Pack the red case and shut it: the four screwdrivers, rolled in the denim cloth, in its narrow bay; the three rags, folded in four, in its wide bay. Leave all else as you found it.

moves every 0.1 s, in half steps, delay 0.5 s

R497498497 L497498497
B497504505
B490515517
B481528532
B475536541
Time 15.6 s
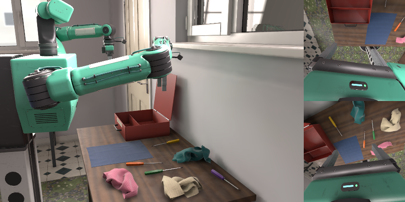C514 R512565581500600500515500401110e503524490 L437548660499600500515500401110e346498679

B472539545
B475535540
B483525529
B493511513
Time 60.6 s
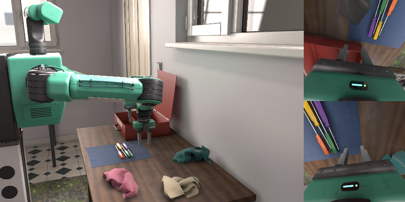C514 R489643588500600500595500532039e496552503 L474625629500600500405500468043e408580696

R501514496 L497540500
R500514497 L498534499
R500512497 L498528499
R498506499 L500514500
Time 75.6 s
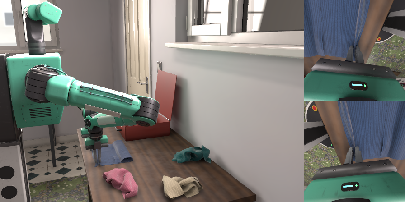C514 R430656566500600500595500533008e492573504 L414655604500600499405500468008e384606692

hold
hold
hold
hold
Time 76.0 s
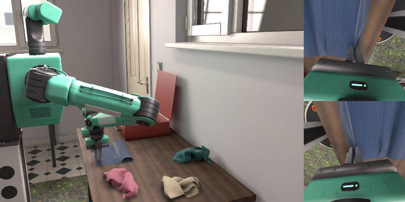C514 R431656567500600500595500532008e492572504 L415655604500600499405500468008e385606692

R504486498 L504486501
R510470501e508472499 L510470503
R513462503 L516462503
R515462504499500502500 L520464504502500501500
R520464507499500504500 L523466507499500504500
R528470508498498506500 L529468509498500506500
R533472510498500509500 L535470511496500507500
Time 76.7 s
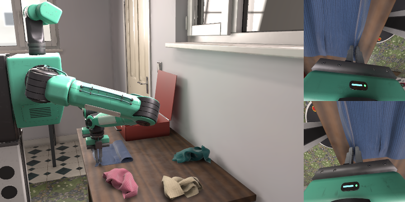C514 R431655566500600500595500532007e493572503 L416654605500600500405500468008e385605692

R541474511498500509500 L542472512498500509500
R544478513498500509500 L544480513498500509500
R545486515496500507500 L544486513498500509500
R545494515498500509500 L544492513497500510500
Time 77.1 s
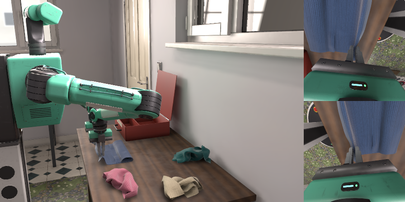C514 R435647568498600500595502532007e494564502 L420647606498600499405498468008e389603693

R544498513497500510500e501490493 L544498513497500510500
R544500513495500512500e501490498 L544500513497500510500
R545502515495500512500 L545500515495500512500
R545502515497500510500 L545502515495500512500
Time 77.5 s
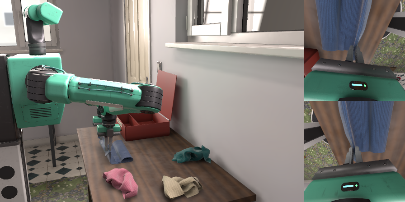C514 R444642571492600497594509532007e495558498 L429641609492600497406492468008e394598694

R544502513497500510500 L542504515497500510500
R539506512498500512500 L539506512497500510500
R537508513498500512500 L537508513497498510500
R535512511497500510500 L533512510497498510500
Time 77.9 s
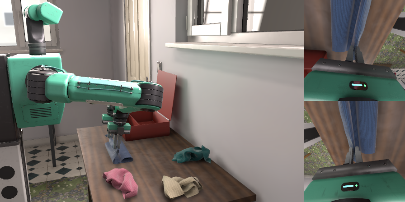C514 R455641574484598494593517532007e496556496 L440641613484599495407483469008e398596693

R532516511497500510500 L532516509497500510500
R531520510497500510500 L531518510497500510500
R526520506496500507500 L525518508496500507500
R515510504499500504500 L515512504
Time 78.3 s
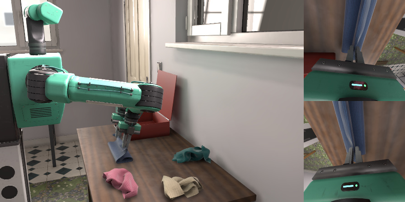C514 R465642578475596492591527531007e495558497 L450642616475596492409473469008e403595691

L503502500500500500500
hold
hold
R498500499
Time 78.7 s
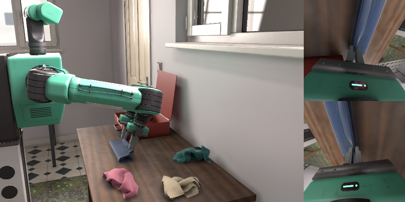C514 R472646580466594489588535530007e495562500 L457645619466593489412464470008e407595688

R501500498 L502500501
R507502501 L507502504
R513504503e501496511 L515504504
R516506506e500502516 L517506504
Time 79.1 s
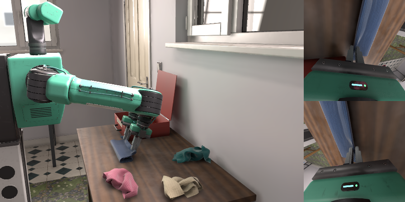C514 R474647581464593488588538530007e495563501 L459647619465593488412463470008e408596687

R516506506e499504510 L519506506
R515508504e498508512 L517508504e515494492
R515508504 L515510504
R513510503 L513510506
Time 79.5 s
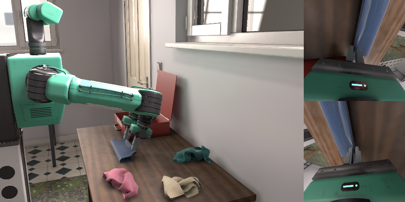C514 R475648581465593488588537530007e494564501 L460647620465593488412463470008e408596687

R510510503 L512510505
R510510503 L512510502
R506508502 L509508502
R503504500
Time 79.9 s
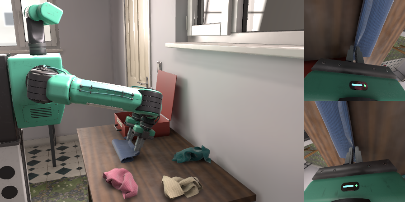C514 R479650583464593488588538530007e494564503 L465649621465593488412463470008e410595685

hold
hold
R498498499500500500514 L498500499500500500514
hold
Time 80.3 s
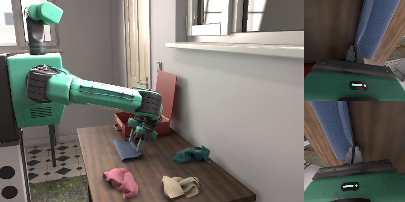C514 R482652584464593488588538530007e494566505 L468652622465593488412463470008e412595684

hold
hold
hold
hold
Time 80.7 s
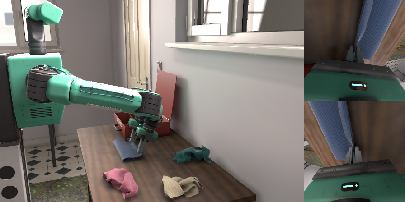C514 R482653584465593488588537530007e494566505 L468652622465593488412463470008e412595684

R503502500505500488500 L504500501503500490500
R510506503507500477503 L510504503508500478503
R516504506509500471500 L515504504510500472500
R520502507510500469505 L523502507510500469506
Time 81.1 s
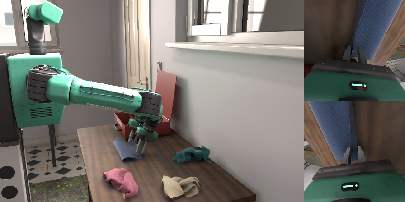C514 R483653584464593488588538530021e494566505 L468653622465593488412463470022e412595684

R529498509510500469500e504478498 L532498509511500468500
R534492513509500471514e505474504 L533492510510500469514
R516476509507500480500 L517474504507500480500
R494460500503500490515 L494458495503500490515
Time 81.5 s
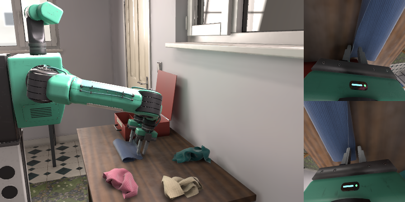C514 R484654584475596491591526531024e494565504 L470653623475596492409474469025e411595685

R475454495 L476454485
R462458492501500498508 L464460480500500500508
R454474490 L457476477
R448490490500500500509 L450490476500500500508
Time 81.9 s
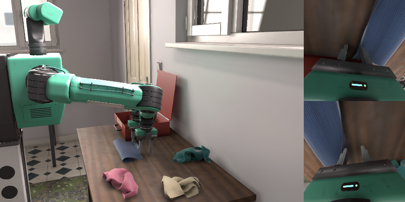C514 R491653587497600499595503532041e495560503 L477653625497600499405497468042e409594687

R442498488e500498503 L444498476
R435498484499500502506 L440498475502500501507
R433498483 L435498471
R439498482 L439498472
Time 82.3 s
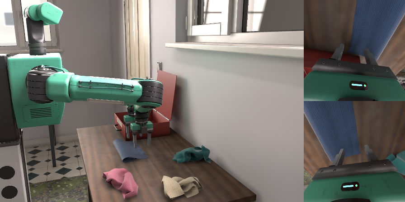C514 R485644586500600500595499532065e496554501 L471644622500600500405500468065e408592690

R461498488 L463498485
L488500495
hold
hold
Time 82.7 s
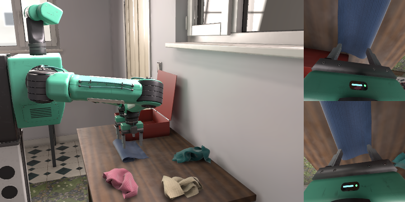C514 R472643583500600500595500532080e496554501 L459643616500600501405501468080e404594691

R496512499 L498512499
R496528499 L497526497
R496534499 L497534497
R496534499 L498536499500500500497e494506498
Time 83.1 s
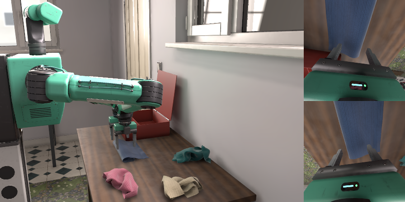C514 R465643581500600500595500532080e496555501 L452643614500600501405500468080e402595691

R494534498 L498534499
R496530499 L498530499
R497518500 L497518497
R498504499
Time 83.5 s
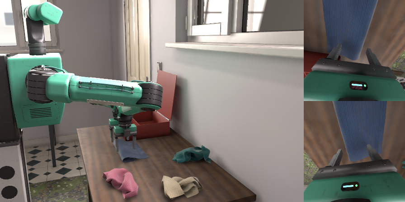C514 R465648581500600500595500532080e496557501 L452647613500600501405500468080e401597691

L498498499
hold
R498498499501500498494 L498498499500500500494
hold
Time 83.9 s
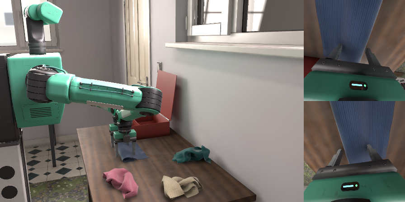C514 R464655581500600500595500532080e495562503 L452655613500600501405500468077e400599690

hold
R498500499500502500494 L498498499500500500494
hold
R498498499500500500494 L498498499500500500494
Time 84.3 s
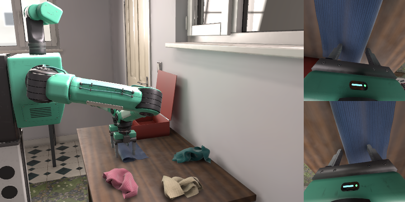C514 R464655581500600500595500532080e495562503 L452655613500600500405500468077e400599690

hold
R498498499500500500494 L498498499500500500494
hold
R498498499500500500494 L500498500500500500494
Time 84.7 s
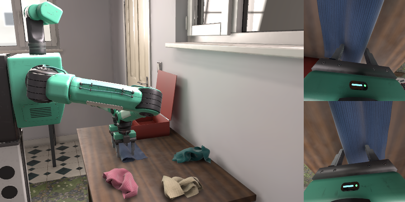C514 R464655581500600500595500532068e495562502 L452655613500600500405500468065e400599690

hold
R498500499500500500494 L498500499500500500494
hold
R498500499500500500494 L498498499501500498494
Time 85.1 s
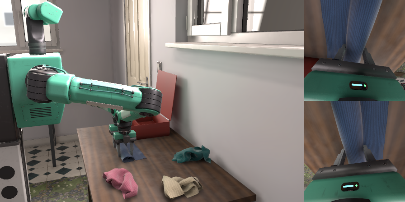C514 R464655581500600500595500532056e495562502 L452655613500600500405500468054e400599690

R498498499 L498498499
R498498499500500500494 L498500499500500500494
hold
R498500499500500500494
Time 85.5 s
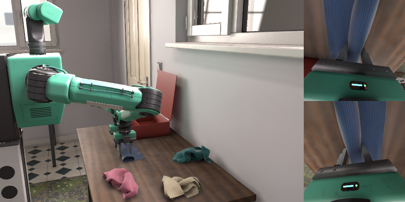C514 R464655581500600500595500532044e495562502 L452655613500600500405500468042e400599690

hold
R498500499500500500494
hold
hold
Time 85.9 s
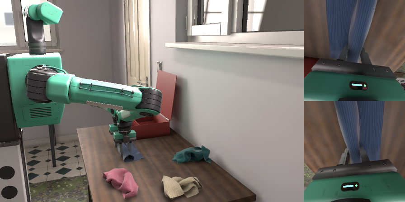C514 R464655581500600500595500532033e495562502 L452655613500600500405500468039e400599690

hold
R498500499500500500494
hold
hold
